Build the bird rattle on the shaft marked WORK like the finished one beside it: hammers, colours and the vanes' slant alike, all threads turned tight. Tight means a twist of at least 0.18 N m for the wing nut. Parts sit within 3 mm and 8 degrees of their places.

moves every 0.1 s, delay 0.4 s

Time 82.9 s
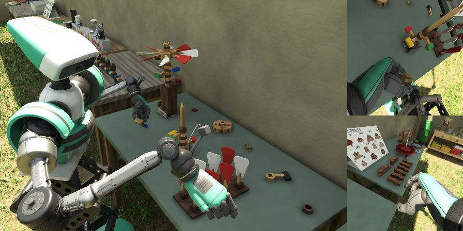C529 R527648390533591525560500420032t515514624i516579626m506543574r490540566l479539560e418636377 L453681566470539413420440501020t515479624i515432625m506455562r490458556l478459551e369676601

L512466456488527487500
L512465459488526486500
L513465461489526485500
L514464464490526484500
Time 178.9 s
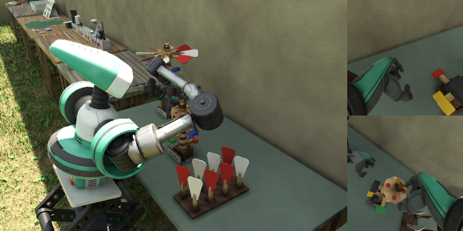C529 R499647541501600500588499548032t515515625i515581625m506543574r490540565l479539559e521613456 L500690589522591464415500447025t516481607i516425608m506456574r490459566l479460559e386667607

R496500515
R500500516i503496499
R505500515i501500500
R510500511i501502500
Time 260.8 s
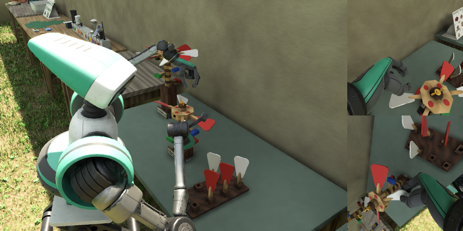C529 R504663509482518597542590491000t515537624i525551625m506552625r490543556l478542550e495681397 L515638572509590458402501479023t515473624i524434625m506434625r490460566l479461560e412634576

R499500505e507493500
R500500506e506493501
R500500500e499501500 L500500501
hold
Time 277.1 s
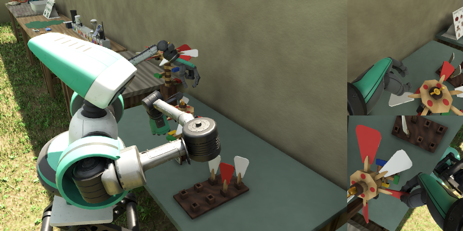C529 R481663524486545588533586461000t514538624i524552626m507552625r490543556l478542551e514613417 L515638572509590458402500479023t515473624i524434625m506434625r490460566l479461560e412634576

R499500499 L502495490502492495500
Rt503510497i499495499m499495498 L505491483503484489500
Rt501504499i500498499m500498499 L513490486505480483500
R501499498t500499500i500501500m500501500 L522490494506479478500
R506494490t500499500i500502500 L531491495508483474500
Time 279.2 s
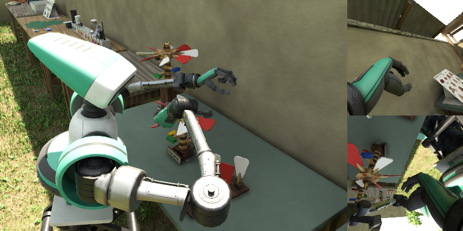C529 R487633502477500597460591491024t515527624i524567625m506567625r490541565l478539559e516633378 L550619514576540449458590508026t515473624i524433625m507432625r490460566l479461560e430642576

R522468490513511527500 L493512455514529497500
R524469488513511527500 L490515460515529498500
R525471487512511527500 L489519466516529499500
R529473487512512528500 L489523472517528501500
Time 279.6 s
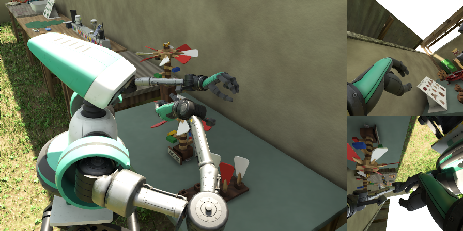C529 R491621499489481597434575507024t515527624i524567625m506567625r490540566l478539560e513640372 L549619497561541432471591529026t515473624i524433625m507432625r490460566l479461560e441635575

R531475486511513528500 L488526478518527502500
R533478484510514527500 L488530486519526503500
R534480483510514527500 L487532494521524503500
R535483482509514527500 L488535503523523504500
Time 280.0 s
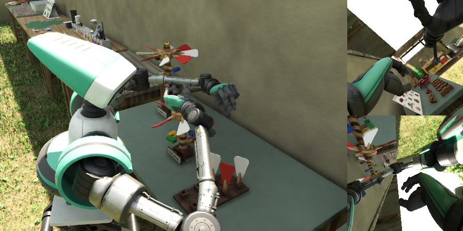C529 R502607494516463592414541531024t515527624i524567625m506567625r490540566l478539560e509648366 L544626480531555422494583556026t515473624i524433625m507432625r490460566l479461560e458629569

R535485481508514527500 L490537511524522505500
R536488480507514527500 L494539519525519506500
R536492479506514528500 L497541525527517506500
R536496477505514528500 L502544528528515505500e522490471
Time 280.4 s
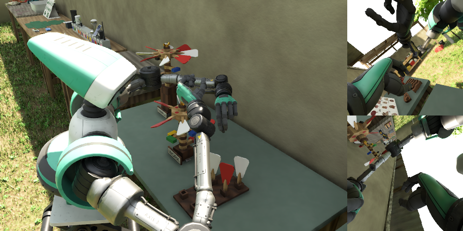C529 R520597485552464577416493554024t515527624i524567625m506567625r490540566l478539560e504647357 L537642474498579438520561577026t515473624i524433625m507432625r490460566l479461560e474623556

R535499476504514528500 L507546527527513505500e522494467
R533502476503513529500 L509539521522509504500
R531505476502512530500 L508529514516506503500
R528507475501512530500 L505516507509503501500
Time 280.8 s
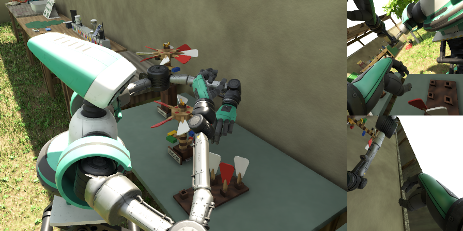C529 R534593477575480563435460565024t515527624i524567625m506567625r490540566l478539560e502636350 L534658482481593469537536586026t515473624i524433625m506432625r490460566l479461560e481621548

R525510475500511530500 L501506502
R522513476499509530500
R519515476498508531500
R515517476498507532500 L500500500
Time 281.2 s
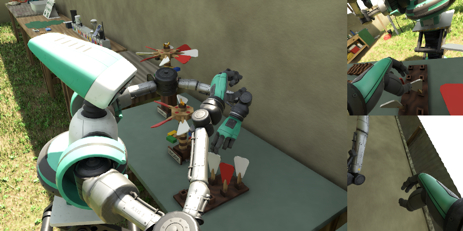C529 R549595465588512547471435571024t515527624i524567625m506567625r490540566l478539560e497624344 L538674493473596504549510587026t515473624i524433625m506432625r490460566l479461560e488621536

R511518476497505532500
R505518477497503532500e495490499
R500519478497502532500e497492500
R494518479496500532500e498496499
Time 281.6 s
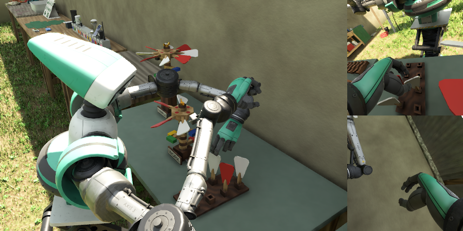C529 R559602454579550534512432572024t515527624i524567625m506567625r490540566l478539560e493616341 L538676493473596507549507587026t515473624i524433625m506432625r490460566l479461560e489621534

R489518479496497532500
R484516480496494532500
R480515481496492532500
R479512483496490531500
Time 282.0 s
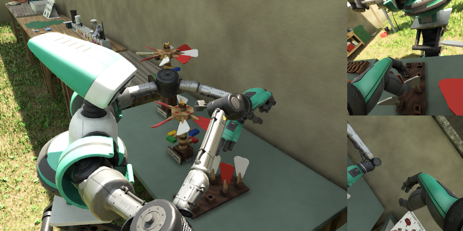C529 R560613442545585528548451572024t515527624i524567625m506567625r490540566l478539560e490612340 L538676493473596507549508587026t515473624i524433625m507432625r490460566l479461560e489621535

R481510485497488529500
R487508489498488525500
R493507494498490519500
R497504497499494511500e506497508
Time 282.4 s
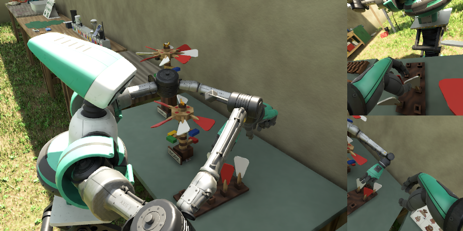C529 R551620434499597525558480579024t515527624i524567625m506567625r490540566l478539560e492613341 L538676493473596507549508587026t515473624i524433625m506432625r490460566l479461560e489621535

hold
R499499500500500501500
hold
L500501500
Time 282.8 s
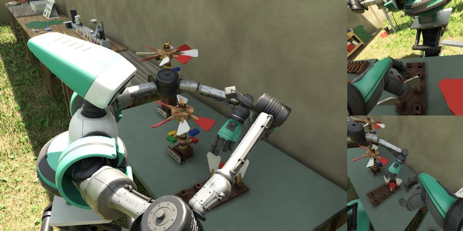C529 R545623429467592521549498587024t515527624i524567625m506567625r490540566l478539560e495614344 L538676493473596507549507587026t515473624i524433625m506432625r490460566l479461560e489621535

L499510500
L496519499500499499500
L494523500
L494521501
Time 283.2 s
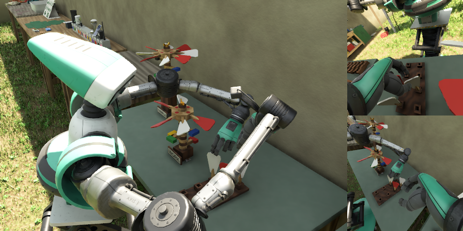C529 R545623429463591520547500588024t515527624i524567625m506567625r490540566l478539560e496613345 L538676493474596507549507587026t515473624i524433625m506432625r490460566l479461560e489621535

L497514501
hold
hold
L499499500t500498500i500502500m500502500
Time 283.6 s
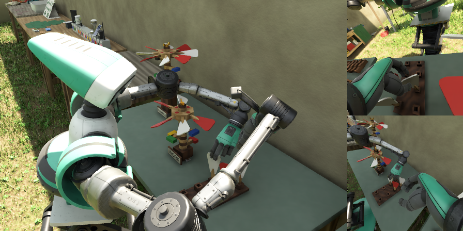C529 R545623429463591520547500588024t515527624i524567625m506567625r490540566l478539560e496613345 L537684493474596507548507587026t515473624i524433625m506432625r490460566l479461560e488624537

Lt500495500i500505500m500504500
Lm500504500
Lt500496500i500505500m500504500
L500500500t500496500i500505500m500504500
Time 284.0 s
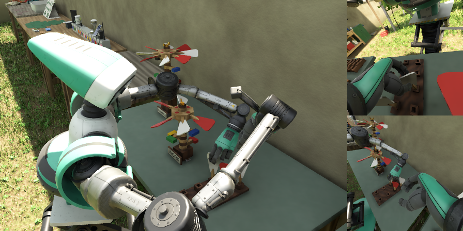C529 R545623429463591520547500588024t515527624i524567625m506567625r490540566l478539560e496613345 L536686493474596506548507587026t515473624i524433625m506432625r490460566l479461560e488625537

Lt500496500i500505500m500504500
Lt500496500i500505500m500505500
Lt500496500i500505500m500505500
Lt500496500i500505500m500505500
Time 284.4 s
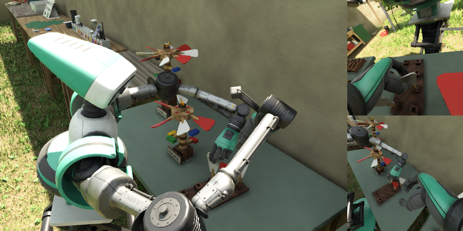C529 R545623429463591520547500588024t515527624i524567625m506567625r490540566l478539560e496613345 L536686493474596506548507587017t515469624i524438625m506436625r490460566l479461560e488625537

Lt499496500i500505500m500505500
Lt499496500i500504500m500505500
Lt500501500i500501500m500505500
Lt501495498i499503498m500501499
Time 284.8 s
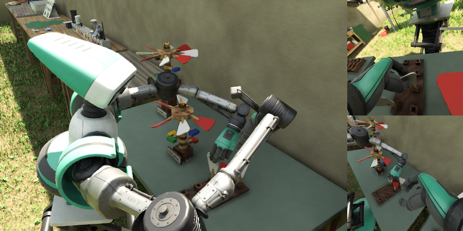C529 R545623429463591520547500588024t515527624i524567625m506567625r490540566l478539560e496613345 L536686493474596506548507587006t516464624i524444626m506442625r490460566l479461560e488625537

Lt501489496i498505498m499502498r500500498l500500498
Lt501484494i498506497m499503497r500500497
Lt501486495l501500497
L500498500i498507497m500505497r500500497
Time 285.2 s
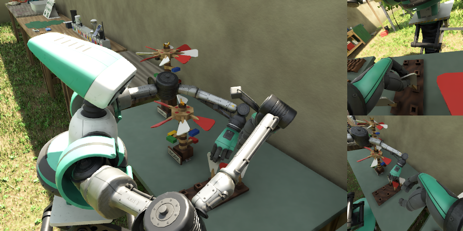C529 R545623429463591520547500588024t515527624i524567625m506567625r490540566l478539560e496613345 L536686493474596506548507587001t515463625i524447626m507446626r490460566l479461560e488625537

L500495500t502488496r500500497l501499497
L500491500
L499488500r499500497l500500498
L499486500l500500498
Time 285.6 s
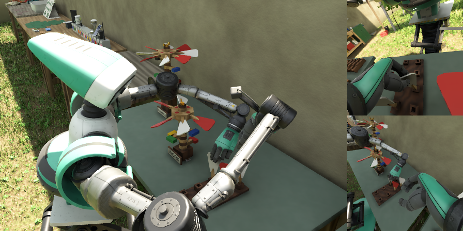C529 R545623429463591520547500588024t515527624i524567625m506567625r490540566l478539560e496613345 L536686493474596506548507587000t515461624i524447625m506446625r490460563l479461558e488625537

L500484500r500499497l500500498
L500484500
L500489500r500499498l500499498
hold
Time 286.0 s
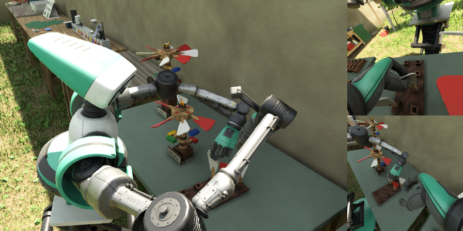C529 R545623429463591520547500588024t515527624i524567625m506567625r490540566l478539560e496613345 L536683493474596507549507587000t515461624i523447625m507446625r490460560l479460555e488624537

hold
L500500500r500499499l500499499
L499498500500500499500
L492489503500502497500
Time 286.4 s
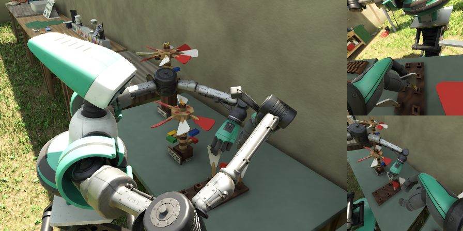C529 R545623429463591520547500588024t515527624i524567625m506567625r490540566l478539560e496613345 L536677493474596506549507587000t515461624i523447625m507446625r490459557l479460552e487621538

L483476505501504493500
L474462503501507488500
L468452498502511483500
L468450491502515478500e465465525
L471453484501518476500
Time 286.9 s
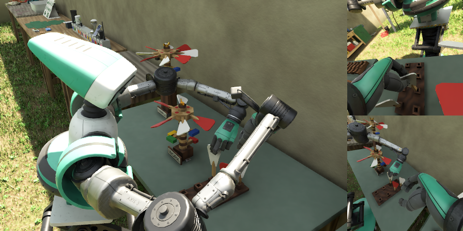C529 R545623429463591520547500588024t515527624i524567625m506567625r490540566l478539560e496613345 L535676494476597507550506587000t515461624i523447625m507446625r490458556l478458551e486620540

L476460480499519476500
L482466479498520476500
L486473479498521476500
L489477479497521476500
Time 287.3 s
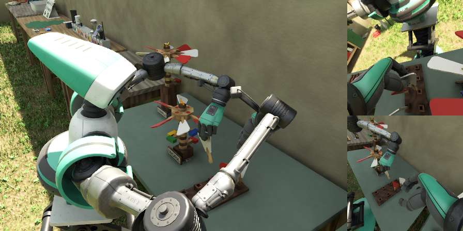C529 R545623429463591520547500588024t515527624i524567625m506567625r490540566l478539560e496613345 L522655493507599510564487576000t515461624i523447625m507446625r490458556l478458551e471603554

L493481479496522477500
L496485480495522477500
L498489481494522477500
L500491481493521477500e489507510
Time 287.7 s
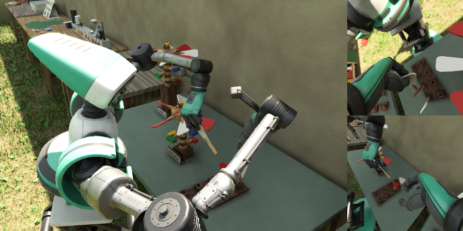C529 R545623429463591520547500588024t515527624i524567625m506567625r490540566l478539560e496613345 L516641484544590500575463555000t515461624i523447625m507446625r490458556l478458551e463598558

L504494482493521477500e490509510
L507498482492521477500e492513510
L511502481491521477500
L514505481491520478500
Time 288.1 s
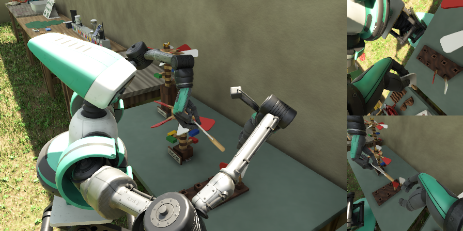C529 R545623429463591520547500588024t515527624i524567625m506567625r490540566l478539560e496613345 L515635474568568474573441535000t515461624i523447625m507446625r490458556l478458551e459600562

L515508484492518481500
L515509487493514484500
L510506493496508490500
hold
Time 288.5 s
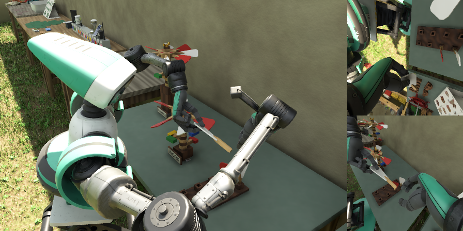C529 R545623429463591520547500588024t515527624i524567625m506567625r490540566l478539560e496613345 L518633466575542449560424525000t515461624i523447625m507446625r490458556l478458551e457605565

L500499500
hold
hold
B500501504
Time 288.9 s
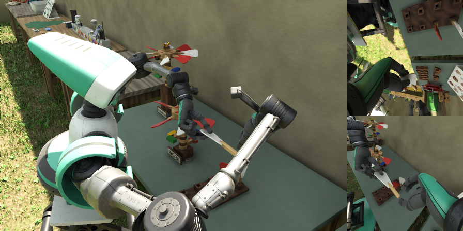C529 R545623429463591520547500588024t515527624i524567625m506567625r490540566l478539560e496613345 L524635460569520431546414522000t515461624i523447625m507446625r490458556l478458551e458612567

B500502513
B499503523
L499500501499500500500 B499504533
B498506542
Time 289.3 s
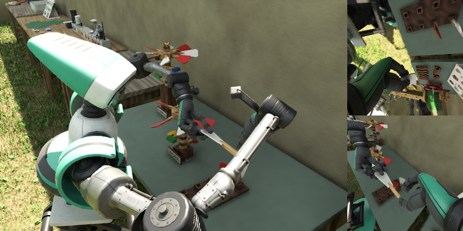C529 R545623429463591520547500588024t515527624i524567625m506567625r490540566l478539560e496613345 L524635460569519431546414522000t515461624i523447625m507446625r490458556l478458551e458612567

B498507551
B498508558
B498508565
B497509571
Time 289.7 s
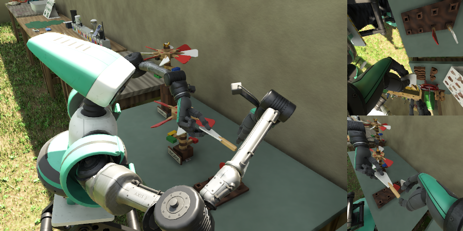C529 R545623438462591518542500591024t515527624i524567625m506567625r490540566l478539560e502613351 L522635467574519435544414525000t515461624i523447625m507446625r490458556l478458551e450613570

B497510576
B497511579
B496511581
B496511581
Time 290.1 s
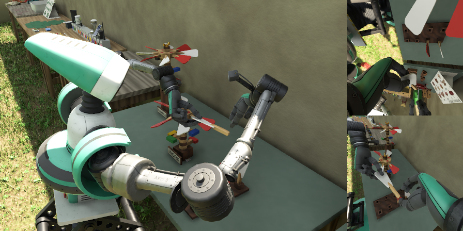C529 R543623466459591510523500597024t515527624i524567625m506567625r490540566l478539560e519613375 L515635490585519451539414534000t515461624i523447625m507446625r490458556l478458551e420613577

B497511581
B497510580
B497510577
B497510572
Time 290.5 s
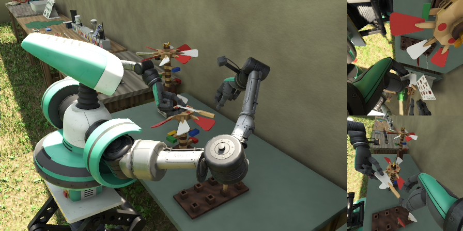C529 R534623495458591501503500600024t515527624i524567625m506567625r490540566l478539560e528613397 L502635512593519469531414541000t515461624i523447625m507446625r490458556l478458551e395613578

B497509567
B497508561
Li499506498r499499500 B498507554
B499506545
